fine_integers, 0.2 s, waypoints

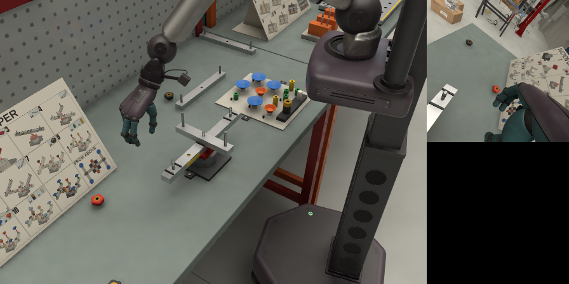R 534 358 147, -1 -1 -100, 33 94 -1, 46, tips 15 17 124, 24 77 126, 6 78 125, -10 41 66, -21 39 59. Base. Camera 35 1149 909, 27 -71 -65, -94 -35 0
53394,35842,14664,-5285,-30896,146,4576,1515,1653,12436,2417,7708,12556,605,7751,12542,-986,4050,6608,-2107,3887,5933,0,0,0

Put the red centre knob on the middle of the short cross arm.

58939,39954,13246,-5969,-30833,86,4570,1525,1630,12436,2415,7724,12557,582,7693,12537,-987,4050,6617,-2084,3889,5941,3,11,1
